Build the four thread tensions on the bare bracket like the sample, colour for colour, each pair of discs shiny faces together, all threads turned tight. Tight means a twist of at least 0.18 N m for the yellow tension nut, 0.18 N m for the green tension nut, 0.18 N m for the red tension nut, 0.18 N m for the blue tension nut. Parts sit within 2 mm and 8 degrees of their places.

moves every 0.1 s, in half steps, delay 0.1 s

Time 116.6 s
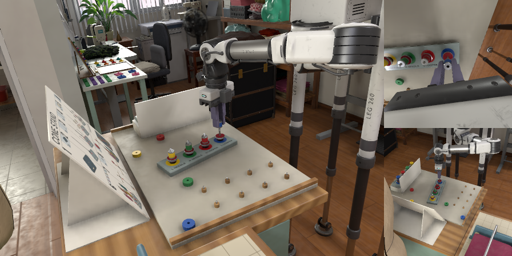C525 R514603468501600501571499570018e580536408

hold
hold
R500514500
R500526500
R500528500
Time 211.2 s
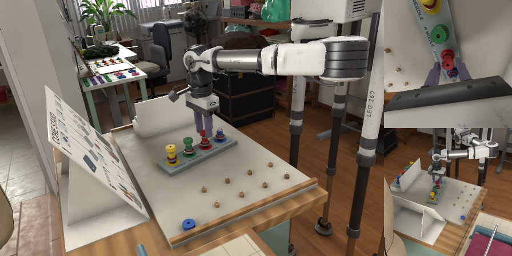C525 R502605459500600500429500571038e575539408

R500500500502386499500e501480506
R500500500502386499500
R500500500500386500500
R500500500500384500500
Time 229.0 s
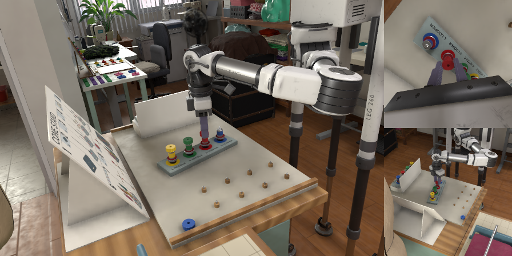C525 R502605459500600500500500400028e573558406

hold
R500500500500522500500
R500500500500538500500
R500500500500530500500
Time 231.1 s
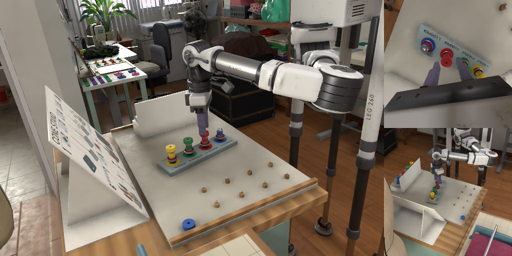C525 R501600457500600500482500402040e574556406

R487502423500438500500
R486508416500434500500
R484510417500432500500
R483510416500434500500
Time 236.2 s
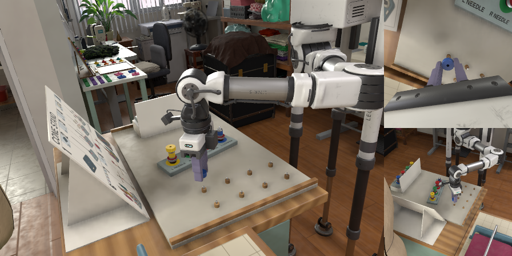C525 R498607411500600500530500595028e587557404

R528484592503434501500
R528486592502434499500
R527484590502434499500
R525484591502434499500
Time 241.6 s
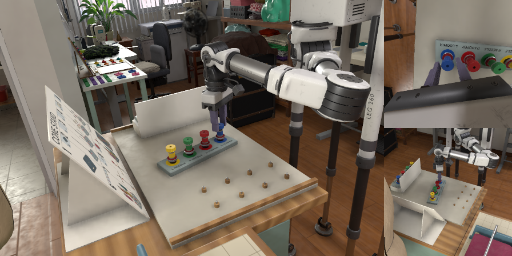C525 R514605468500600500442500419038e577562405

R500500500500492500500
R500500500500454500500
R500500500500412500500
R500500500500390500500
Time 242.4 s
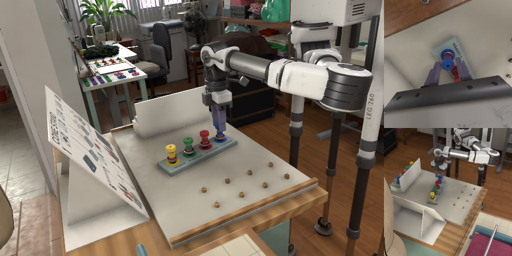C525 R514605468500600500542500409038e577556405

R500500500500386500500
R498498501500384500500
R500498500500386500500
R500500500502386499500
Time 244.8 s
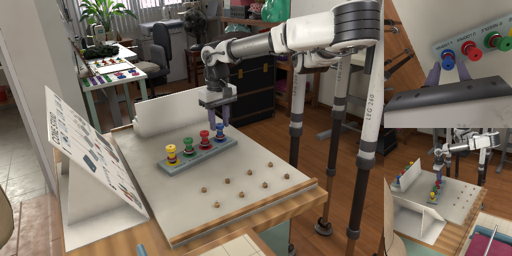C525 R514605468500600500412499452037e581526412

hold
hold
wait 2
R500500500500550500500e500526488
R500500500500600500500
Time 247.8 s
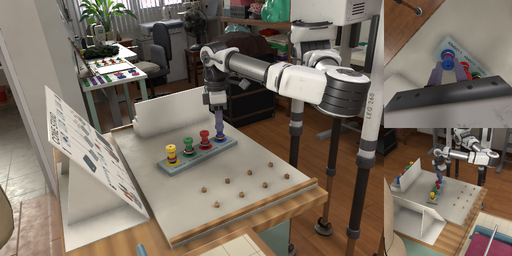C525 R514605468500600500487500401028e577559405

R502498499500574500509
R500498500501528502500
hold
R500500500500492500500
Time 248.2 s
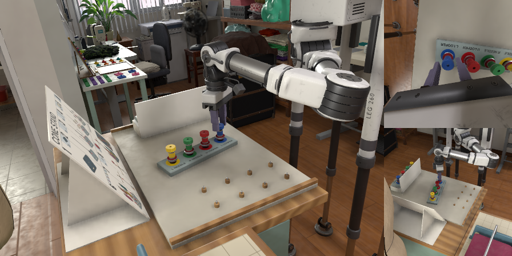C525 R514604468500600500446500416038e576561405

R500502500499454498500
R500500500500412500500
R500500500500390500500
R502500499500384500500
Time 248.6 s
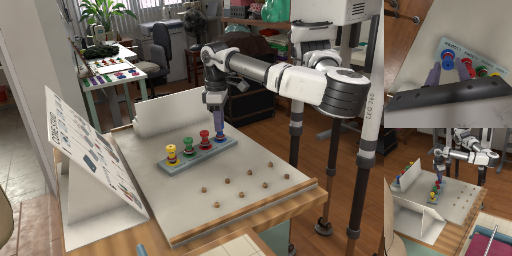C525 R514605468500600499485499401037e577560405

R500500500500384500500e501484502
R500500500502386499500
R500500500502386499500
R500498500500384500500
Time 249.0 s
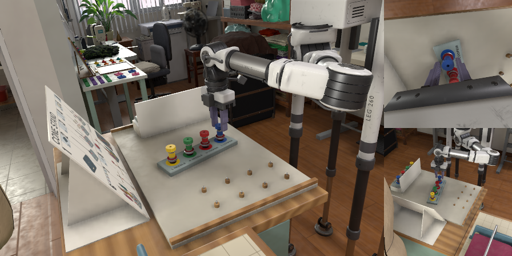C525 R514605468500600500563500422037e577556405

R501500502500384500500
R500500500500386500500
R500500500500386500500e504482500
R500500500500386500500
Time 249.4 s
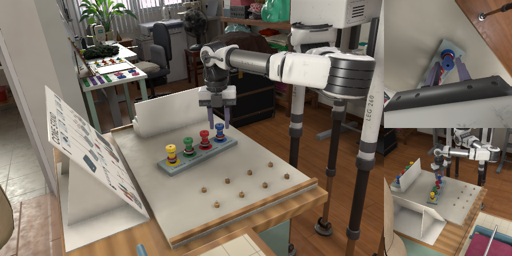C525 R514605468501600500600499495037e578550406

R500500500503386501500
R500500500501384502500
R500500500500384500500
R500500500500386500500
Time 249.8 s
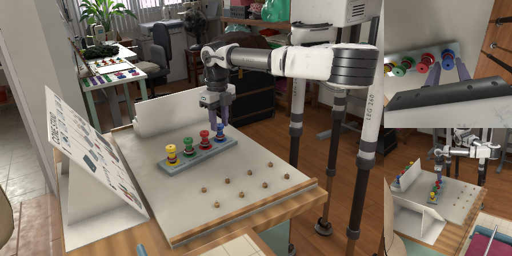C525 R514605468500600500571500571037e580545406

R500500500502386499500
R500500500502386499500
R500500500500384500500
R498500501500384500500
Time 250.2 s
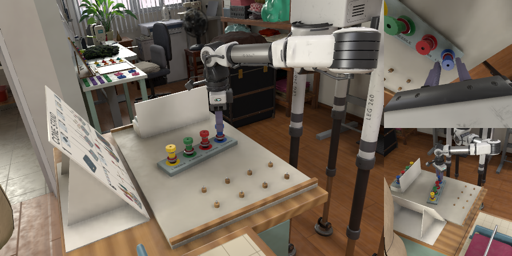C525 R514605468500600501495499600037e581538408

R500500500500386500500e503470510
R500500500500386500500e501504497
R500500500500386500500
R500500500500386500500e499492503
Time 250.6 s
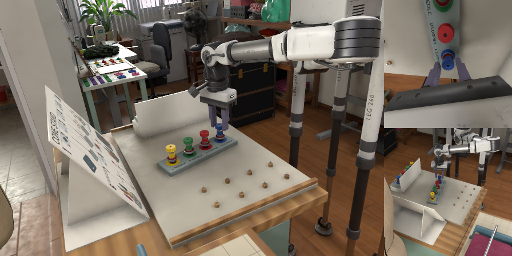C525 R514605468500600500423500564037e581533409

R500498500500384500500e501508497
R500498500500384500500
R500500500502386499500e501480506
R500500500500394500463
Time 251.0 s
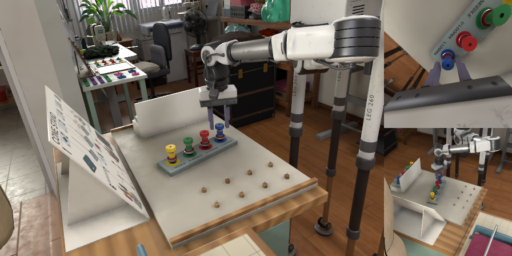C525 R514604468500600500401500485037e581533409

R500500500500432500500
R500500500500474500500
hold
hold
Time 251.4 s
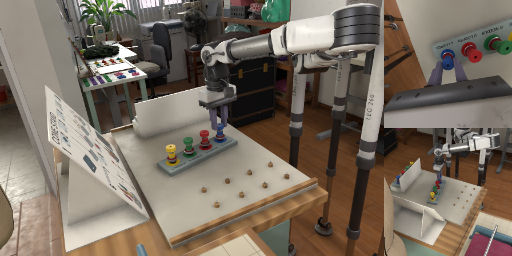C525 R514604468500600500415500447027e581528411

R500500500500500500500
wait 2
R500500500500546500500
R500500500500592500500
R500500500500614500500e499544485
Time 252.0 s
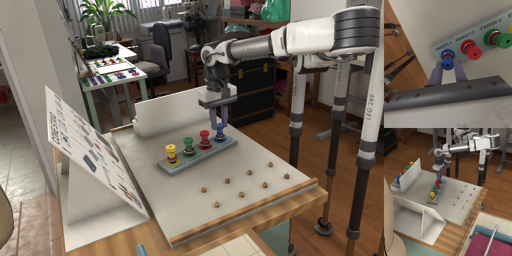C525 R514605468500600500403500477027e581531410

R500500500500614500500
R500500500500614500500
R500500500500614500500
R500500500500616500500
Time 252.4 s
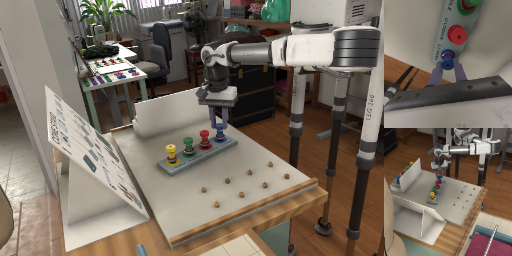C525 R514605468500600500417500556027e580539408

R500500500500616500500
R500500500500616500500
R500500500500614500500e494534494
R500500500500614500500
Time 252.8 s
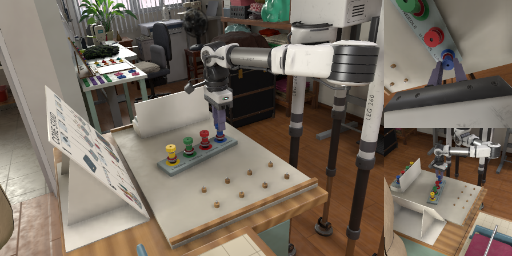C525 R514605468500600500486500599027e579545406

R500500500500616500500
R500500500500616500500
R500500500500614500500
R500500500501614502500
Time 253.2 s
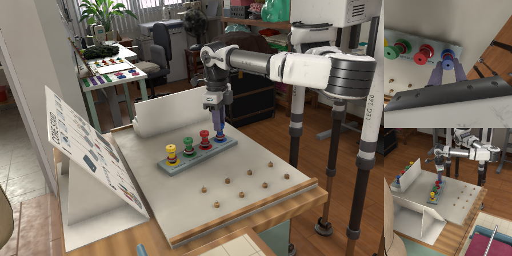C525 R514605468501600500556499583027e579550406

R500500500501616502500
R500500500498616501500e493528499
R500500500498614501500
R500500500500614500500
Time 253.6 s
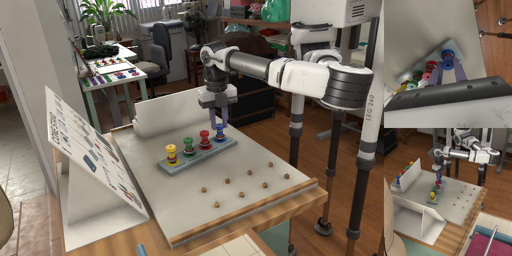C525 R514605468501600500600499504026e577557405

R500500500500616500500
R500500500500616500500e504488498
R500500500500614500500
R500500500499614503500
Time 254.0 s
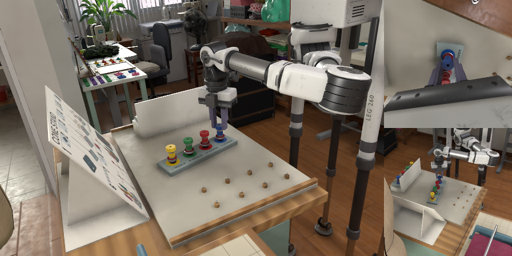C525 R514605468501600500570499429026e577557405

R500500500499616503500
R500500500500616500500e500502500
R500500500500614500500e508478498
R500500500500614500500
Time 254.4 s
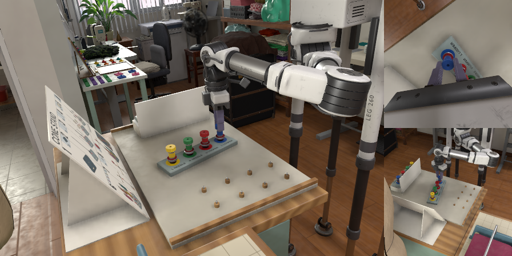C525 R514605468500600500504500400026e577559405

R500500500500608500511
R500498500500570500500
hold
R500500500500504500500
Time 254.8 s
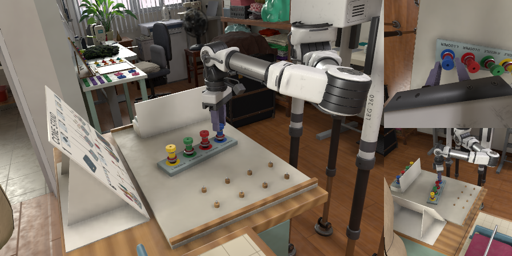C525 R514604468500600500446500416038e577558405

R500502500500492500500
R500500500500454500500
R502500499500412500500
R502500499500390500500
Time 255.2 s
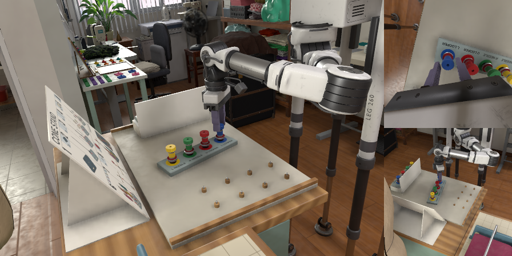C525 R514605468500600500465500406037e577558405

R500500500500386500500
R500500500500384500500
R500500500500384500500
R500500500500386500500
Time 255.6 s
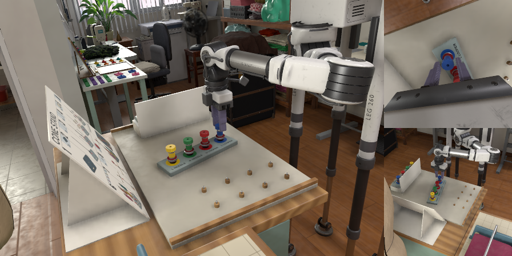C525 R514605468501600499555499416037e578551406

R500500500503386501500
R500500500503384501500
R501500502500384500500
R500500500499386498500
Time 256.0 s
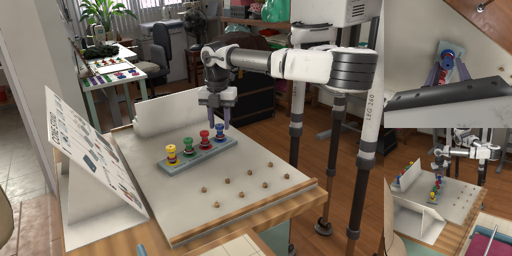C525 R514605468500600500597500474037e579547406

R498500501500386500500
R500500500501386502500
R500500500503386501500
R500498500502386499500
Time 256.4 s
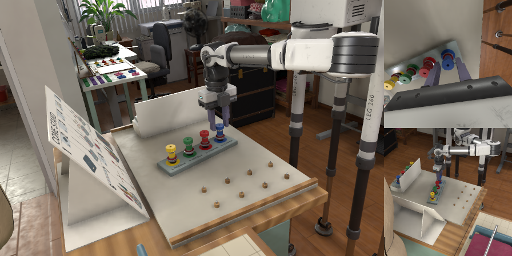C525 R514605468500600500584500554037e580540407

R500498500500384500500
R500500500500384500500
R500500500500386500500e501492502
R500500500500386500500e500510496
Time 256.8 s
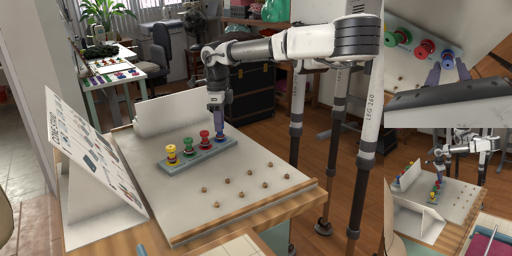C525 R514605468500600500516500599037e581532410

R500500500500386500500
R500500500502384499500e502502499
R500500500500384500500e503504496
R500500500500386500500e500500500
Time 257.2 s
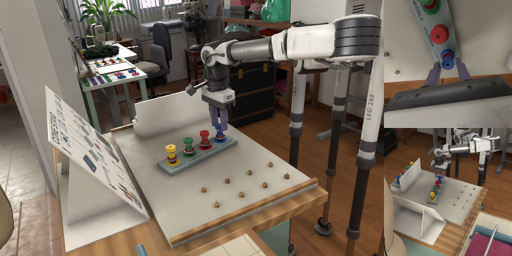C525 R514604468500600501438500578037e581532409

R500500500500386500500e499504498
R498500501500386500500
R500500500500384500500e500476509
R500500500500384500500e502476508
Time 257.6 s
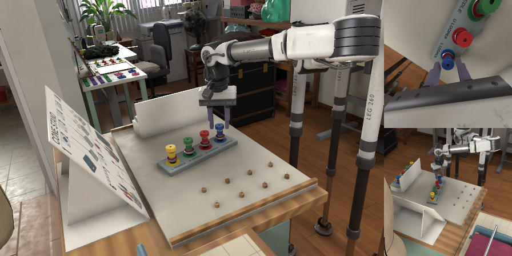C525 R514605468500600500400500507037e581532409

R500500500500392500463e499504498
R500500500500432500500
R500500500500474500500
R500500500
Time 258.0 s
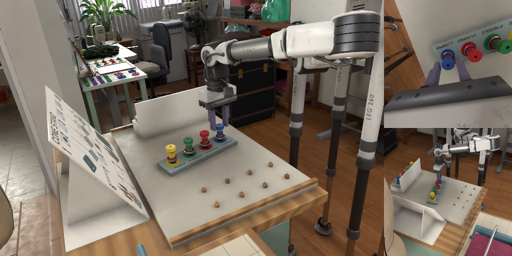C525 R514605468500600499415499448037e581531410

hold
hold
hold
hold
R500500500500546500500
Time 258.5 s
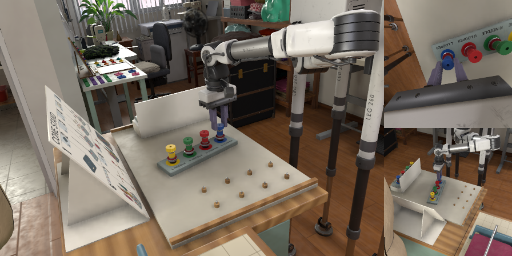C525 R514605468500600499415499447028e581530410

R500500500500594500500
R500500500500614500500e496542489
R500500500500614500500
R500500500500616500500
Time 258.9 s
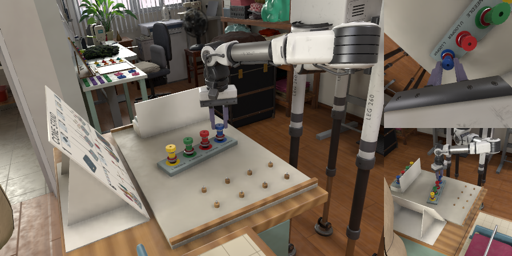C525 R514605468499600500402500518028e581538408

R500500500500616500500
R500500500500614500500
R500500500500614500500e494536494
R500500500500616500500
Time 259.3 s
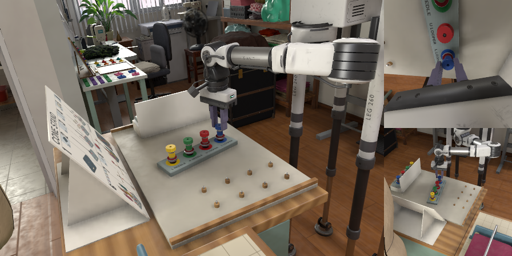C525 R514605468500600500439500579028e580542407

R500500500500616500500
R500500500500616500500
R500500500498616501500
R500500500498614501500
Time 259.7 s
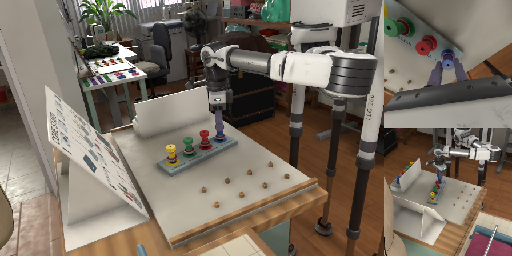C525 R514605468500600501529499596028e579550406

R500500500500614500500e494532497
R500500500500616500500
R500500500500616500500
R500500500500616500500
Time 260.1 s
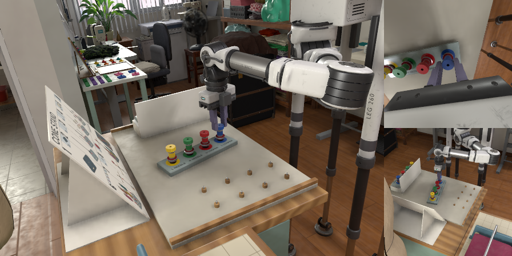C525 R514605468501600500585499552028e578555405

R500500500500616500500
R500500500500614500500
R500500500501614502500e506490499
R500500500501616502500
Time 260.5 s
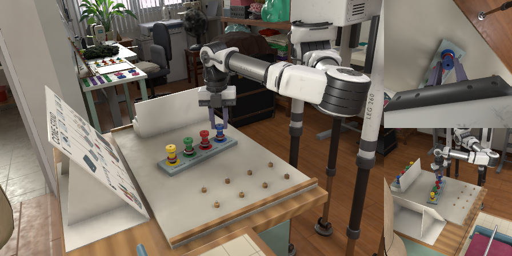C525 R514605468501600500596499472028e577559405

R500500500498616501500
R500498500498616501500
R500498500498616501500e502492499
R500498500500616500500e504478500
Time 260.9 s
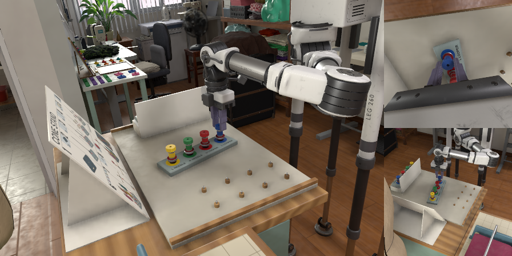C525 R514605468500600500543499410028e577559405

R500498500500614500500
R500498500500614500500
R500498500500608500510
R500498500500570500509
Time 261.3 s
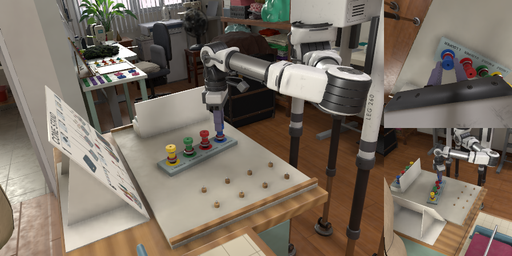C525 R514605468500600500463500407028e577558405

hold
hold
hold
hold
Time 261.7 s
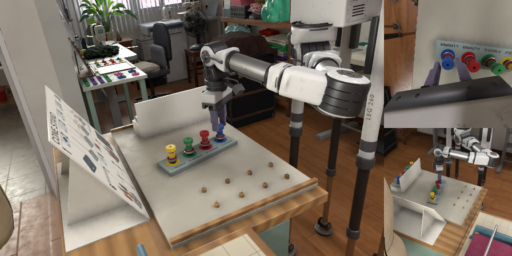C525 R514604468500600500444500417037e577560405

R500502500500492500500
R502502499500452500500
R502500499500408500500
R500498500500384500500
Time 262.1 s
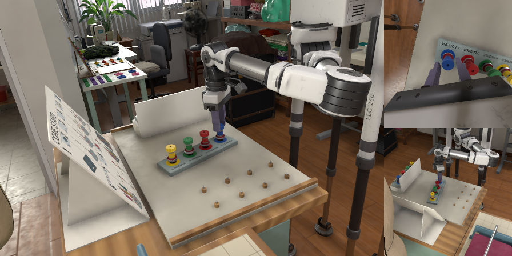C525 R514605468500600500465500406037e577559405

R500500500500378500500
R500500500500378500500
R500500500500378500500
R500500500500378500500
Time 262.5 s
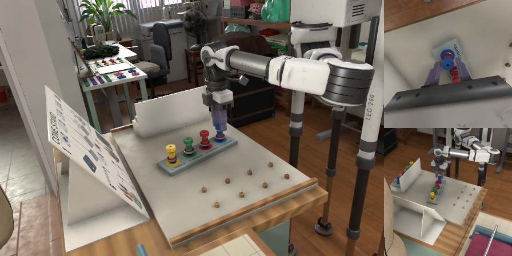C525 R514605468500600499549499413037e578553405

R500500500502378499500
R500500500503380501500
R500500500500380500500
R501500502500378500500
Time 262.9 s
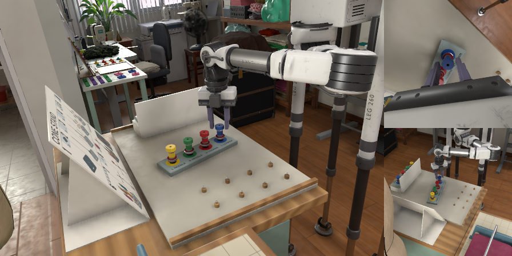C525 R514605468500600500598500483037e579547406

R499500503500378500500
R500500500500378500500e506474503
R500500500502378499500
R500500500502378499500
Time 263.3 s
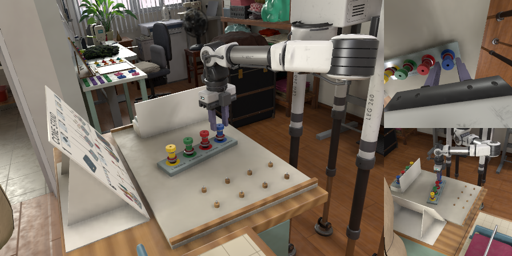C525 R514605468500600500576500565037e580541407

R500498500500380500500
R500498500500380500500
R500500500500378500500e504476507
R499500498500378500500e502500499
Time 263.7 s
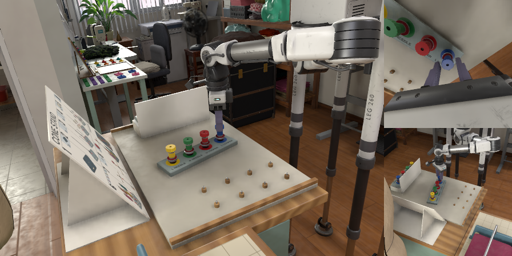C525 R514604468500600500498500600037e581533409

R500500500500388500463
R500500500500428500500
R500500500500472500500
hold
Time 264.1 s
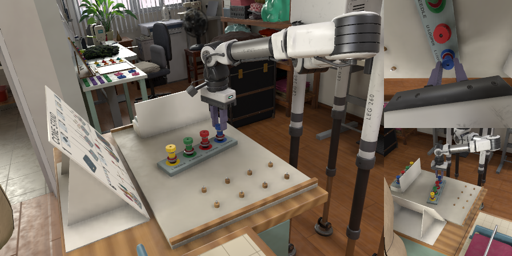C525 R514605468500600500438500578027e581531410

hold
hold
R500500500500548500500
R500500500500594500500e496538489
R500500500500616500500
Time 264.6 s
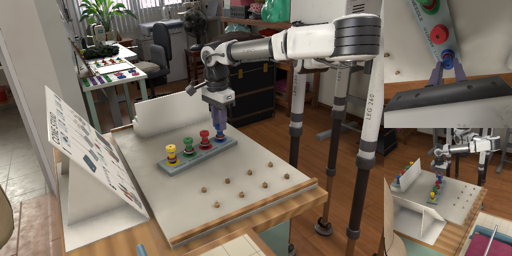C525 R514605468500600500456500590026e581532409

R500500500500616500500
R500500500501618502500
R500500500501618502500
R500500500500618500500
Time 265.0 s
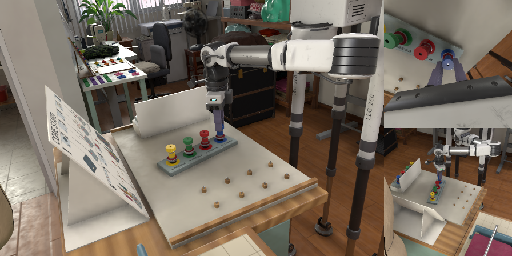C525 R514605468500600501539499592026e580540407

R500500500500616500500
R500500500501616502500
R500500500501618502500
R500500500498618501500
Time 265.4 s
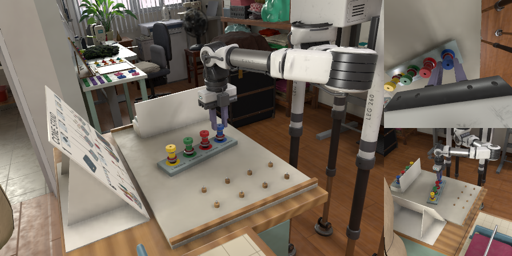C525 R514605468501600501595499532026e579547406

R500500500498618501500
R500500500500618500500
R500500500500618500500
R500500500501618502500e497530499
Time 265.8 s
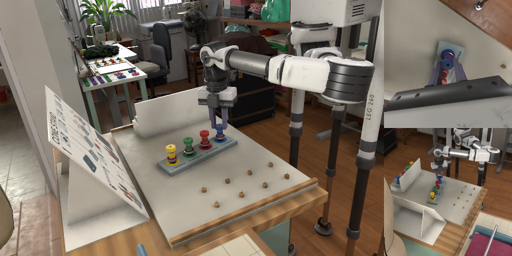C525 R514605468501600500586499450026e578552406

R500500500501618502500
R502500499500618500500
R502500499498614501500
R503500501498594501500
